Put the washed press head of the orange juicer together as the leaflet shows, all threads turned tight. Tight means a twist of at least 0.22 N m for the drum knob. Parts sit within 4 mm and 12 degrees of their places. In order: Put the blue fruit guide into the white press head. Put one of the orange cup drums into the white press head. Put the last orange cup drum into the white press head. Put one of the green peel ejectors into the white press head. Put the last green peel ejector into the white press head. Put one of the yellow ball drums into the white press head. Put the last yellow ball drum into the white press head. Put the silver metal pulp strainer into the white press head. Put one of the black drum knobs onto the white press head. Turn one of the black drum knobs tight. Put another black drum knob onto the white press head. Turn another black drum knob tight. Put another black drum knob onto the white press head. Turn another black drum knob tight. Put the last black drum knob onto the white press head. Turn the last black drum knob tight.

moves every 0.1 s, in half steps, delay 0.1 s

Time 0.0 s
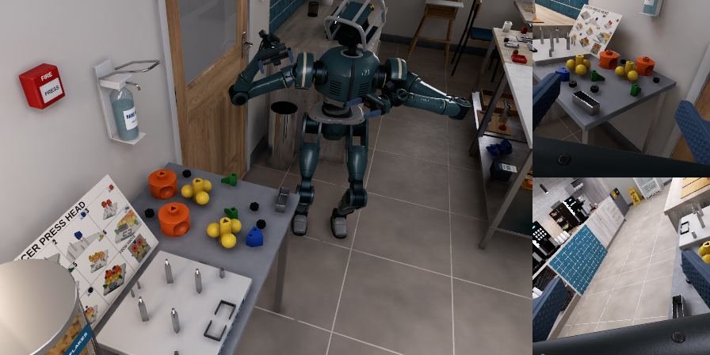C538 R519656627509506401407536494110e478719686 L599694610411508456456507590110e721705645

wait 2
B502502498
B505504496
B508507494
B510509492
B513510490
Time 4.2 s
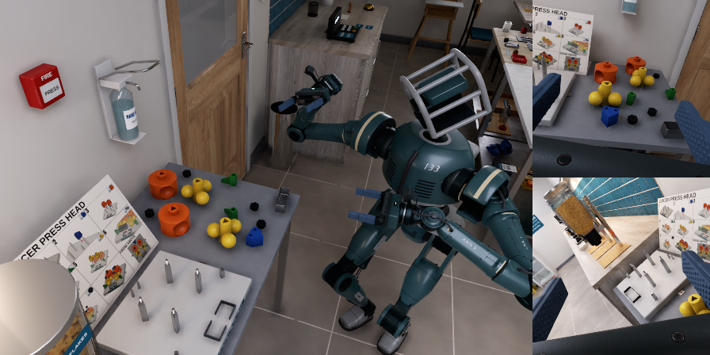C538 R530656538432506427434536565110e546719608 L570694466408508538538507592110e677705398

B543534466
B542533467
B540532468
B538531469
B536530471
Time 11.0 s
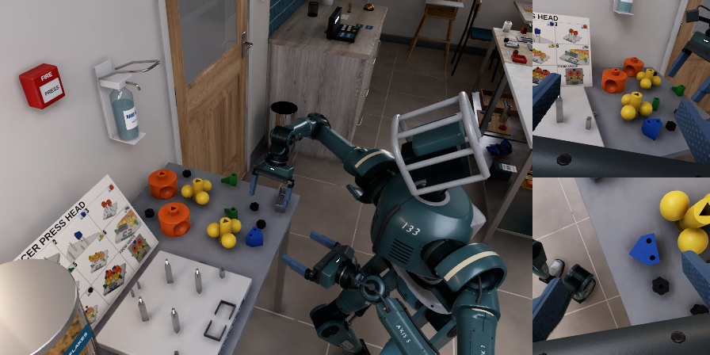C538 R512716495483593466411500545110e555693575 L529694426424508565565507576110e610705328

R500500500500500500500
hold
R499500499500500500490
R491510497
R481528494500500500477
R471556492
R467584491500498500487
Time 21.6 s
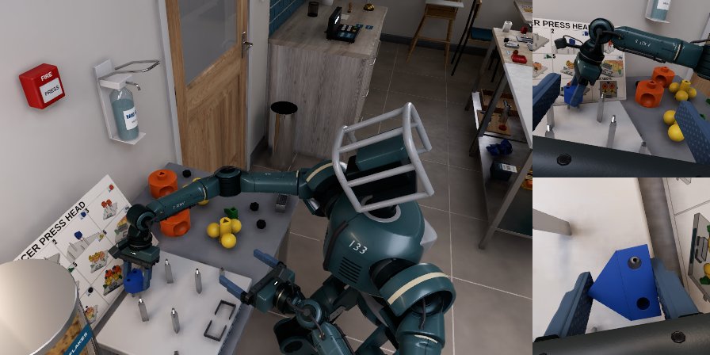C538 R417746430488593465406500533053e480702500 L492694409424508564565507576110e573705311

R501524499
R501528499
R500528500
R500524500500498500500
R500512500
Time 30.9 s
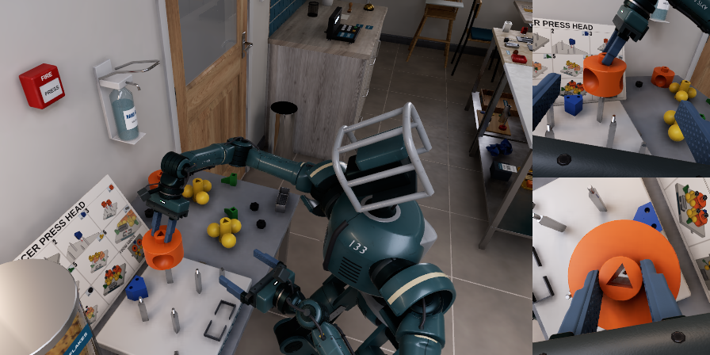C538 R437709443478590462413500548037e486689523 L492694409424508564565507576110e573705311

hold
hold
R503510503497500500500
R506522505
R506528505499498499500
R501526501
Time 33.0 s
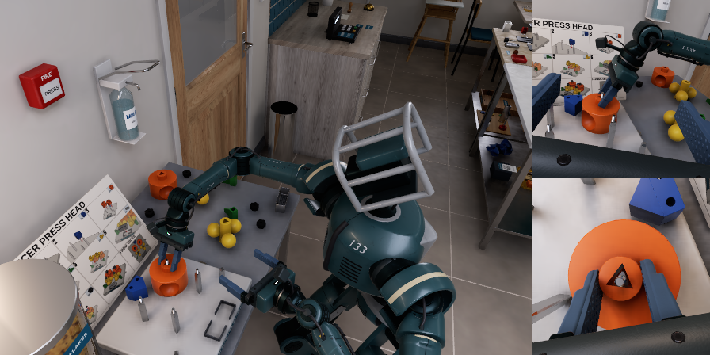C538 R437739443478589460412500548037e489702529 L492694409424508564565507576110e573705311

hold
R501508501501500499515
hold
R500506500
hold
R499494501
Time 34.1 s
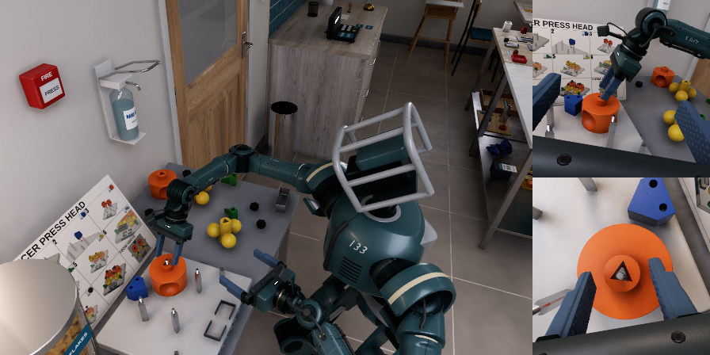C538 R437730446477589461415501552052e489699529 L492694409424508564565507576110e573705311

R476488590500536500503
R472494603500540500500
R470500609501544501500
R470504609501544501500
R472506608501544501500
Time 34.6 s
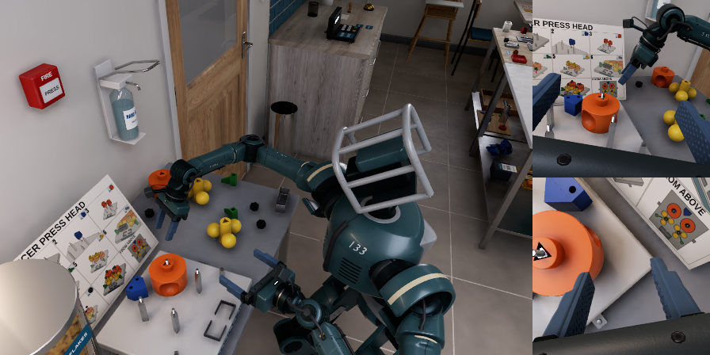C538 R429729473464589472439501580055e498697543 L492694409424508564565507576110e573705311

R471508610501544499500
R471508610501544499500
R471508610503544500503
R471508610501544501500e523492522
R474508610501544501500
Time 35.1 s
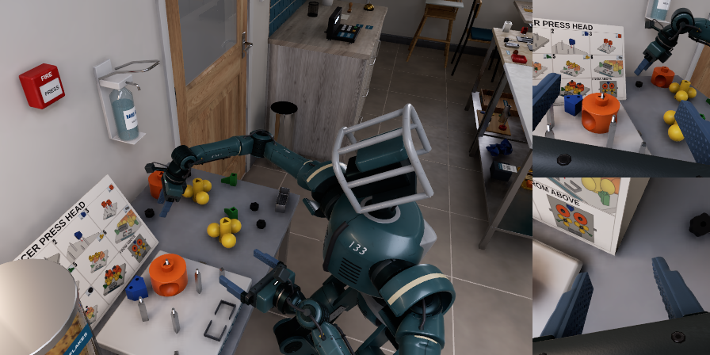C538 R421731502457590489476501597058e506696550 L492694409424508564565507576110e573705311

R474508610501544501500
R474510610503542500500
R474506610503542500500
R475506608501544501503
R475504608501544501500
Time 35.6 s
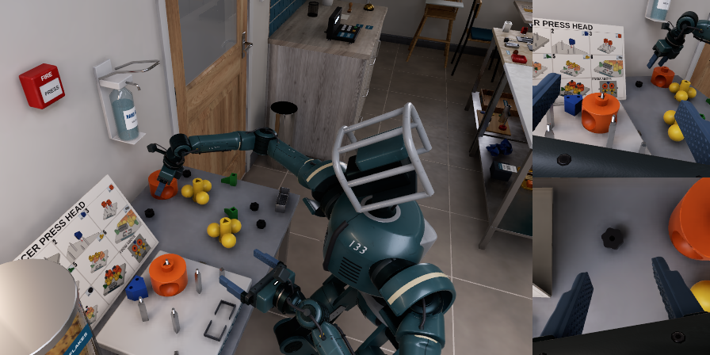C538 R414733532456590507517500599061e508696552 L492694409424508564565507576110e573705311

R475502608501544499500
R477498604501542499500
R478492594501538501500
R484486573501530501500
R489480544501518501500
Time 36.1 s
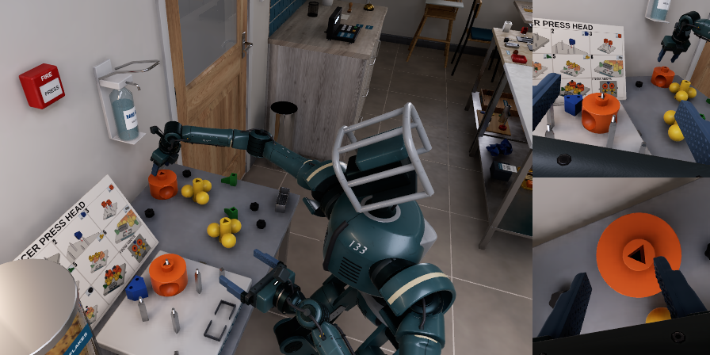C538 R408733558462590521551501586061e503696547 L492694409424508564565507576110e573705311

R494482521501508501500
hold
hold
hold
hold
R499520501
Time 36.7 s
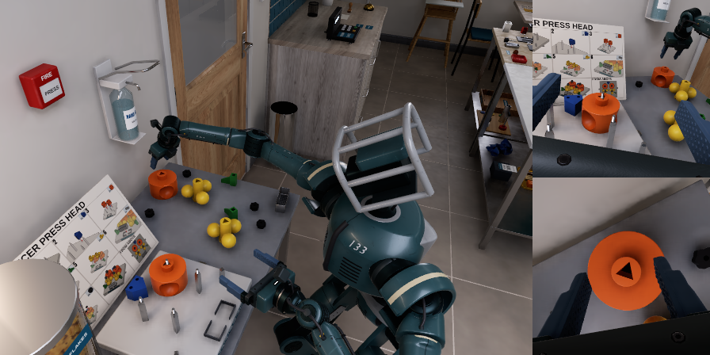C538 R407730561463590523554500584061e501695546 L492694409424508564565507576110e573705311

R499538501
R499550501
R499550501
R500546503
R501540501
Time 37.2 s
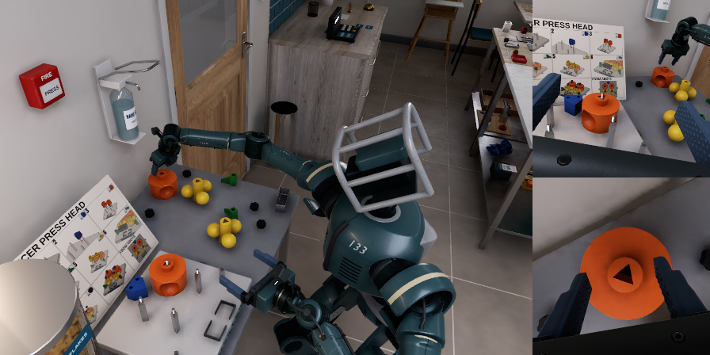C538 R406741561463590523554500584061e502699546 L492694409424508564565507576110e573705311

R500532500
R500524500
R501514499
hold
R500502500501500499500
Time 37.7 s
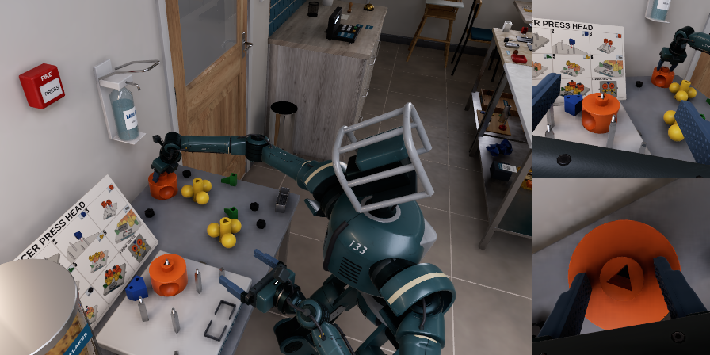C538 R406747561462590523554501584061e502700547 L492694409424508564565507576110e573705311

R500502500501500499460
R500502500501500499460
R499502501500500500460
R500502503500500500460
R500502500500500500460
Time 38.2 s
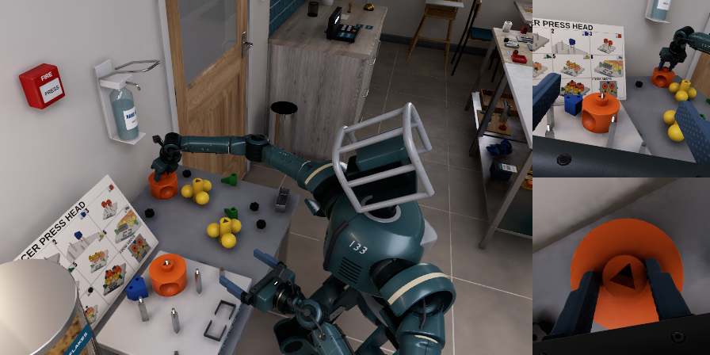C538 R406747561463590523554500584038e502700547 L492694409424508564565507576110e573705311

hold
R500498500
R499480499
R499456499
R499432499
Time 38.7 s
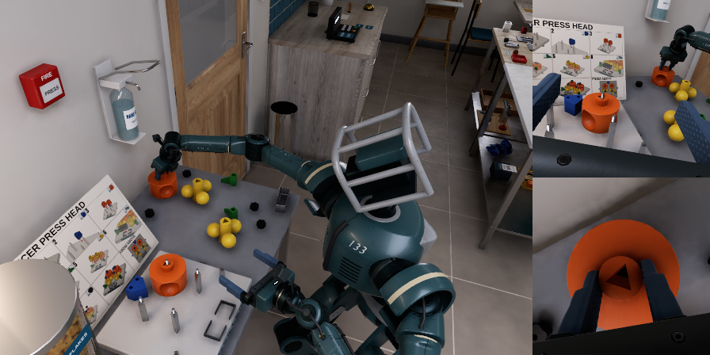C538 R406744561463590524554500584038e502699546 L492694409424508564565507576110e573705311

R499422499e494472497
R499436499e493476496
R500458500e496486496
R500480500e497494497
Re499498499
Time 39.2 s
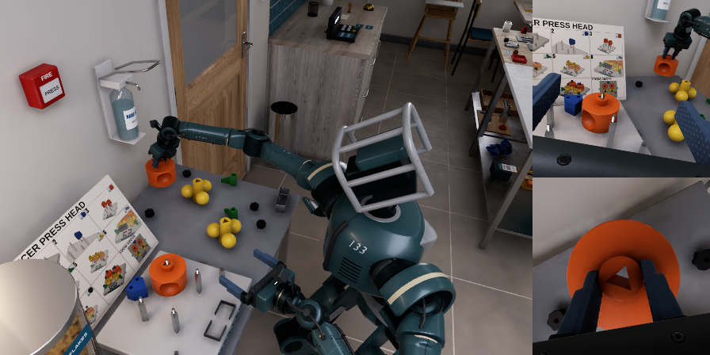C538 R406730561463590524554500584038e501694545 L492694409424508564565507576110e573705311

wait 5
R501496499
hold
hold
hold
R509482487500496500500
R522466471500490500500
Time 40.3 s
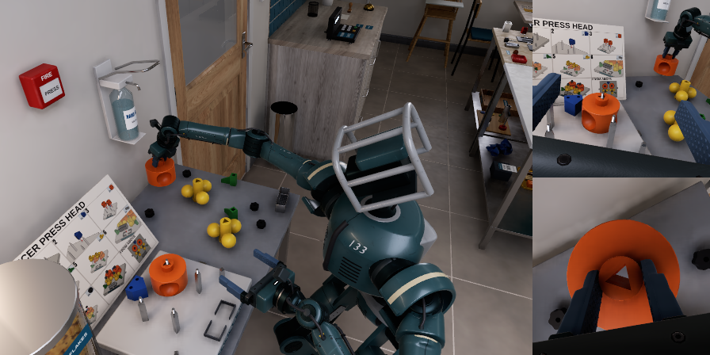C538 R406730561463590523553500585038e501694546 L492694409424508564565507576110e573705311

R539458446500480500500
R554462425499472499500
R559468413499468499500
R559472407499466499500
R556476405499466499500
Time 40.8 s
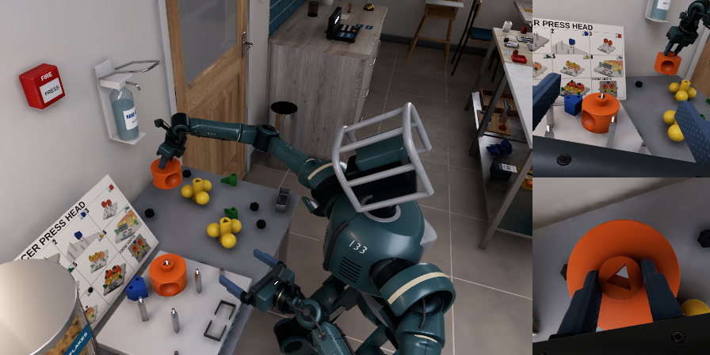C538 R419721543459590515533500594038e512694555 L492694409424508564565507576110e573705311

R553476402497464500500
R549478398499464501500
R546480395500462500500
R540482393499462499500
R535482390499462499500e481492485
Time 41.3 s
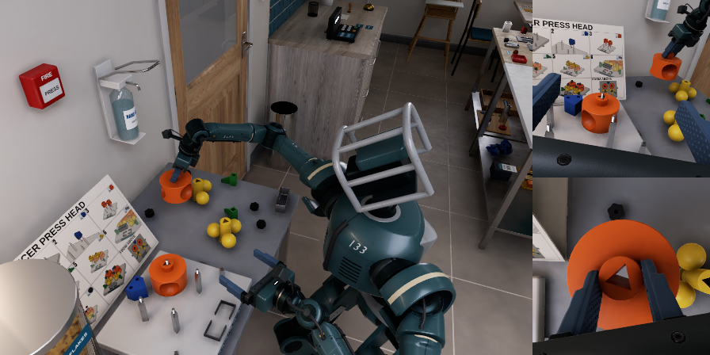C538 R433715517456590501500500600038e514693556 L492694409424508564565507576110e573705311

R529482387499460499500e472492480
R526482387500460500500e465490473
R520484388500460500500
R516484386497462500500
R509488385497462500500
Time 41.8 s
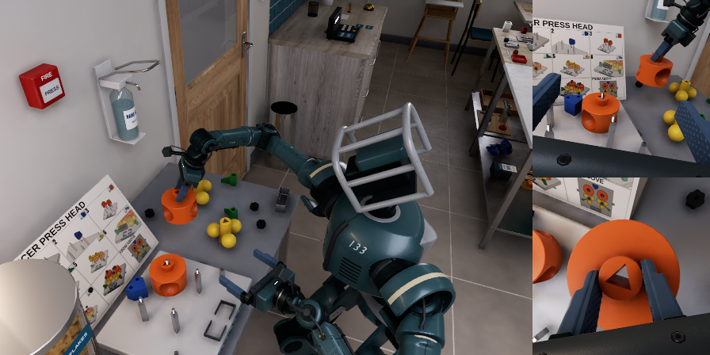C538 R440711487459590485464500593038e504691549 L492694409424508564565507576110e573705311

R503488385500462500500
R498488385500460500500
R493490387500460500500
R488492390497462500500
R484492389497464500500
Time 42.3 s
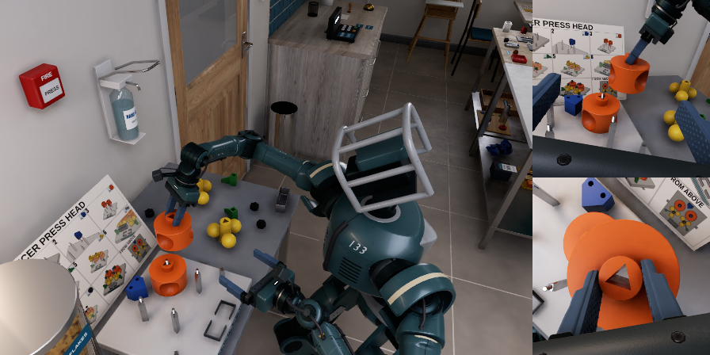C538 R440709456468590471433500575038e490690531 L492694409424508564565507576110e573705311

R478492389500464500500
R474494391500464500500
R471496393499464501500
R467498398499466501500
R466500408499470501500
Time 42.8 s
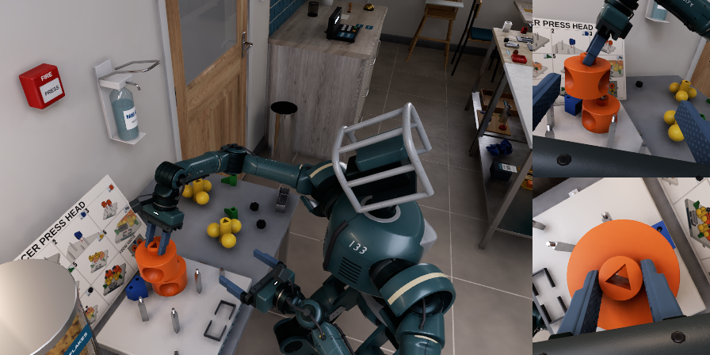C538 R434707427479590462412500548038e480688504 L492694409424508564565507576110e573705311

R468504418500474500500
R475506444500482500500
R483506465499488501500
R490504488
hold
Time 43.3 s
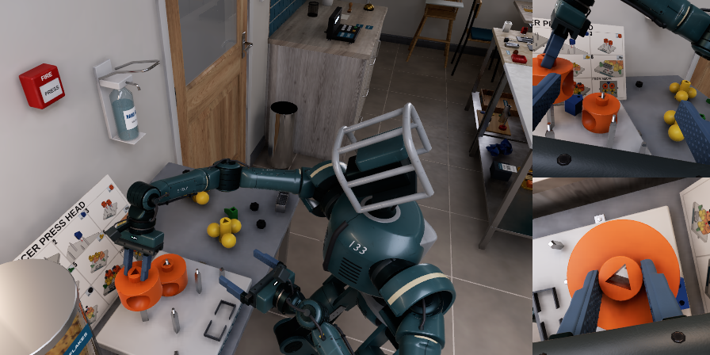C538 R427709410486590458405500531038e479687487 L492694409424508564565507576110e573705311

R501498501500500500500
R501496501
R500498500
R499506504500500503500
R499518504499502507500
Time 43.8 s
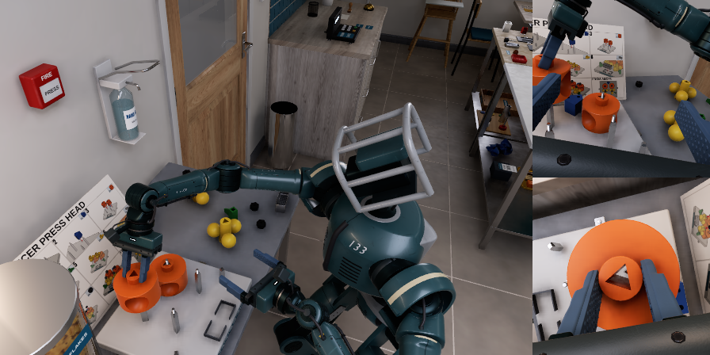C538 R427710410486590458405499531038e479687488 L492694409424508564565507576110e573705311

R499524504
R501524501
R503524500
R501524501
R499524501
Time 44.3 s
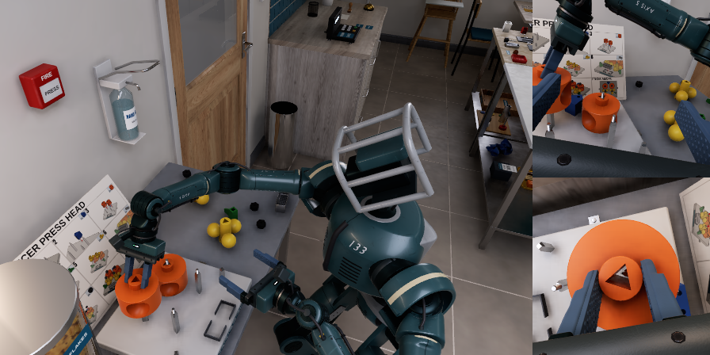C538 R427717410483589458405497532038e479692491 L492694409424508564565507576110e573705311

R500526500
R501536499
R503550500
R501554499
R500554500
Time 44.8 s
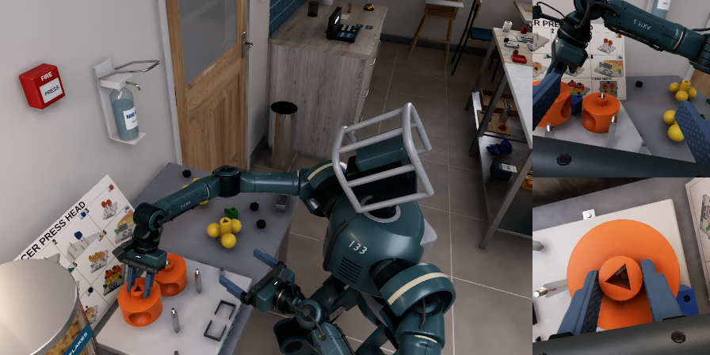C538 R427729410483589458405497532038e479697493 L492694409424508564565507576110e573705311

R501548499500498500500
R503542500
R503530500
R503522500
R503510500
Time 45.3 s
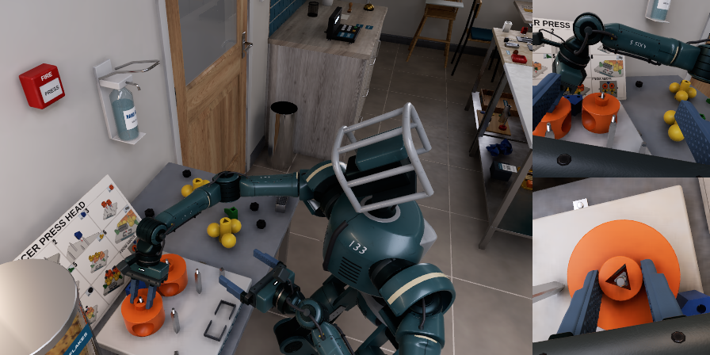C538 R426739410483589458405497531038e479702494 L492694409424508564565507576110e573705311

hold
hold
R503506500501500499514
hold
hold
hold
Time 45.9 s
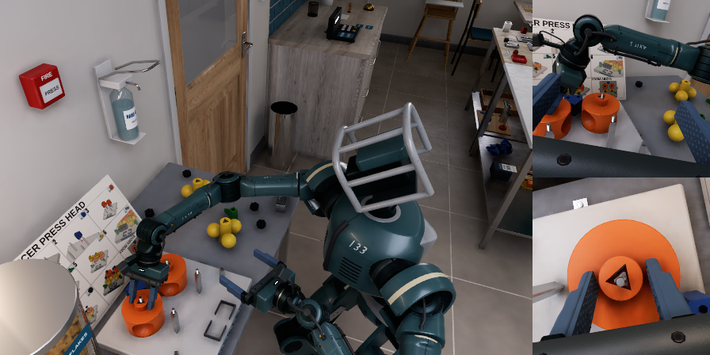C538 R426739410484589457405498532051e479702494 L492694409424508564565507576110e573705311

hold
hold
R500494500
R500474500
R500456503
R502452510500498500500
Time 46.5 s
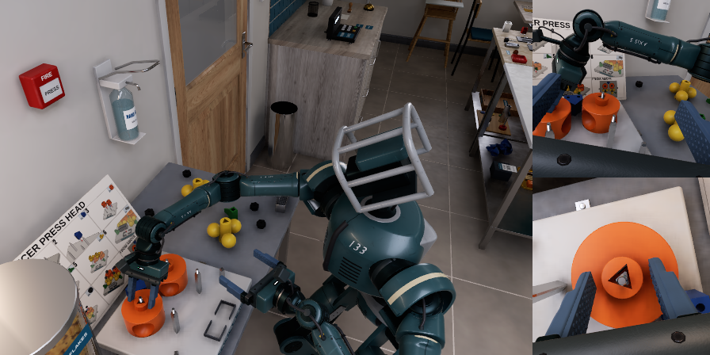C538 R427734410484589458405498531052e479700493 L492694409424508564565507576110e573705311

R505460532501494499500
R515468563504488498500
R520478587504482498500
R525486600506478497500
R525494605506476497500
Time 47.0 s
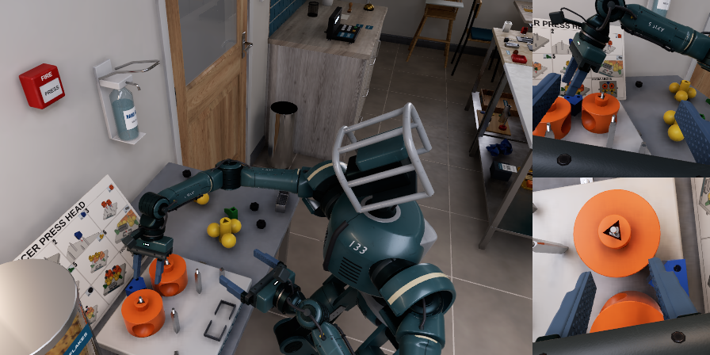C538 R431726428490591459402497519052e481698508 L492694409424508564565507576110e573705311

R526496607506476497500
R528498608506478497500
R525500608506478497500
R525502608506476497500e532494568
R525504608506476497500e536492567
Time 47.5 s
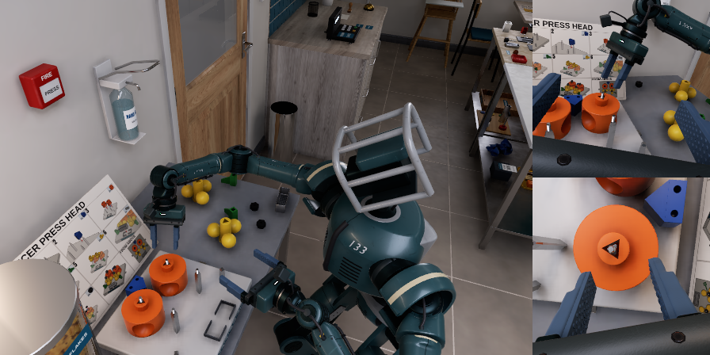C538 R437726457499593463400498498052e489698529 L492694409424508564565507576110e573705311

R525504605507478498497
R526506607507478498500
R525506605507478498500
R525506605506478500500
R525508608506478500500
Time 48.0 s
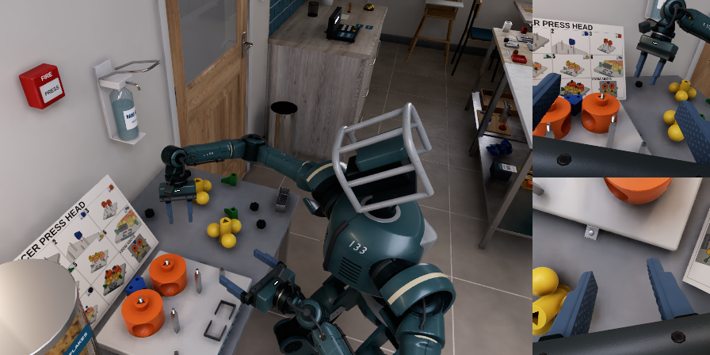C538 R444728485506595469403498477049e500697544 L492694409424508564565507576110e573705311

R525510608506476500500
R523510601506478500500
R520510593506480500500
R517512573506484500500
R512514549503490500500
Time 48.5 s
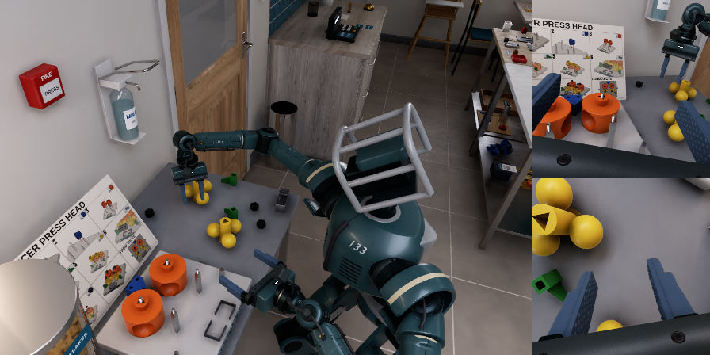C538 R449731511510596475409499459049e511696554 L492694409424508564565507576110e573705311

R507510528
R502504510501498499500
hold
hold
R500500500
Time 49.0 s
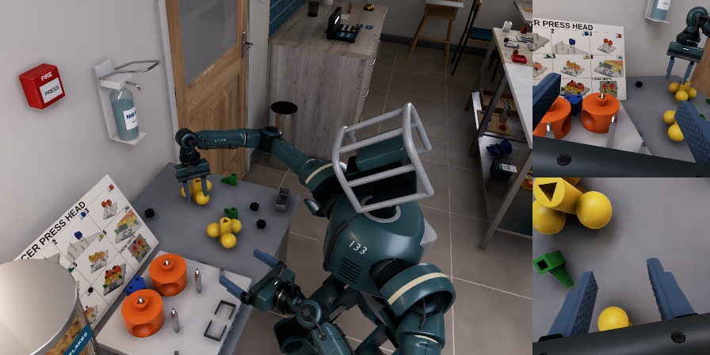C538 R450732514511596476410500457049e512696555 L492694409424508564565507576110e573705311

B499501500
B498506500
B498512500
B497518500
B496523500
B495528500
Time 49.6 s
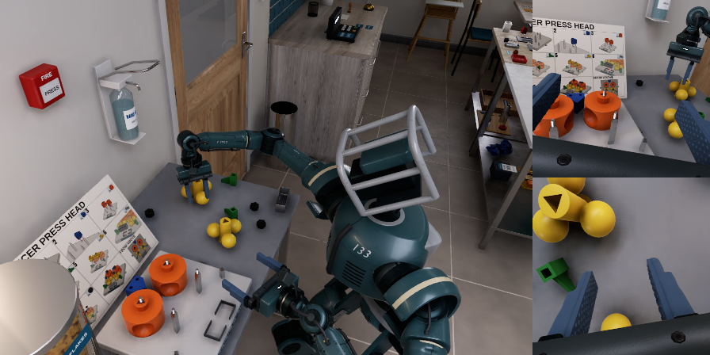C538 R453733509511596476410500457049e516696549 L495694404424508564565507576110e577705305

B495532500
B494534500
B494535500
B494535500
B494534500
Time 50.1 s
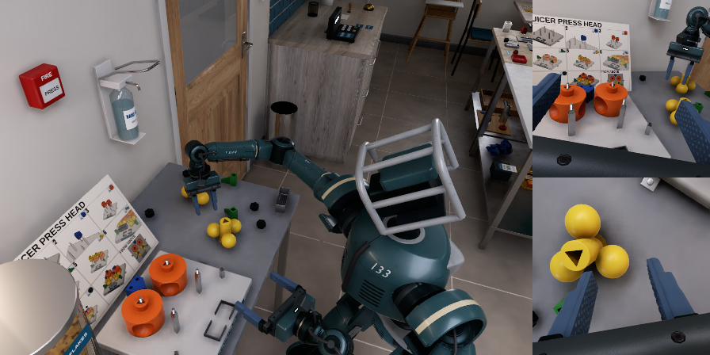C538 R463732494511596476410500457049e525696533 L505694389424508564565507576110e586705289

B494532500
B495529500
B496526500
B497521500
B497515500
